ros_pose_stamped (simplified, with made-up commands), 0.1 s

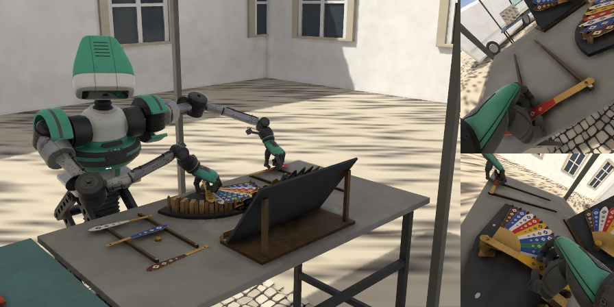R 390 242 56, -17 12 -98, 49 87 2, 8, tips 18 29 107, 18 62 109, 7 43 69, -9 41 61, -21 40 55. L 242 723 6, 1 -13 -99, -100 1 -1, 11, tips 17 -29 107, 17 -65 108, 6 -44 74, -10 -41 66, -22 -39 60. Base. Camera 1880 -886 757, -74 61 -28, 64 77 -1
right_pose: {position: {x: 0.3903, y: 0.2423, z: 0.0557}, orientation: {x: -0.251, y: -0.962, z: -0.036, w: 0.098}}
right_gripper: {position: 0.0085}
right_thumb: {thumb_x: 0.0180, thumb_y: 0.0292, thumb_z: 0.1070}
right_index: {index_x: 0.0182, index_y: 0.0622, index_z: 0.1089}
right_middle: {middle_x: 0.0065, middle_y: 0.0431, middle_z: 0.0690}
right_ring: {ring_x: -0.0095, ring_y: 0.0408, ring_z: 0.0607}
right_little: {little_x: -0.0215, little_y: 0.0401, little_z: 0.0549}
left_pose: {position: {x: 0.2416, y: 0.7229, z: 0.0061}, orientation: {x: 0.702, y: -0.709, z: 0.051, w: 0.043}}
left_gripper: {position: 0.0108}
left_thumb: {thumb_x: 0.0175, thumb_y: -0.0287, thumb_z: 0.1068}
left_index: {index_x: 0.0174, index_y: -0.0653, index_z: 0.1079}
left_middle: {middle_x: 0.0065, middle_y: -0.0436, middle_z: 0.0741}
left_ring: {ring_x: -0.0101, ring_y: -0.0406, ring_z: 0.0661}
left_little: {little_x: -0.0217, little_y: -0.0395, little_z: 0.0598}
base: {forward: 0.0000, left: 0.0000, turn_left: 0.000}

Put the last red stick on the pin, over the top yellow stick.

right_pose: {position: {x: 0.3897, y: 0.2416, z: 0.0481}, orientation: {x: -0.255, y: -0.961, z: -0.036, w: 0.098}}
right_gripper: {position: 0.0044}
right_thumb: {thumb_x: 0.0176, thumb_y: 0.0312, thumb_z: 0.1063}
right_index: {index_x: 0.0188, index_y: 0.0579, index_z: 0.1072}
right_middle: {middle_x: 0.0065, middle_y: 0.0432, middle_z: 0.0696}
right_ring: {ring_x: -0.0095, ring_y: 0.0409, ring_z: 0.0606}
right_little: {little_x: -0.0212, little_y: 0.0400, little_z: 0.0548}
left_pose: {position: {x: 0.2422, y: 0.7222, z: 0.0057}, orientation: {x: 0.702, y: -0.709, z: 0.051, w: 0.043}}
left_gripper: {position: 0.0075}
left_thumb: {thumb_x: 0.0174, thumb_y: -0.0297, thumb_z: 0.1067}
left_index: {index_x: 0.0184, index_y: -0.0604, index_z: 0.1080}
left_middle: {middle_x: 0.0065, middle_y: -0.0437, middle_z: 0.0737}
left_ring: {ring_x: -0.0102, ring_y: -0.0407, ring_z: 0.0654}
left_little: {little_x: -0.0215, little_y: -0.0395, little_z: 0.0600}
base: {forward: 0.0001, left: 0.0000, turn_left: 0.000}
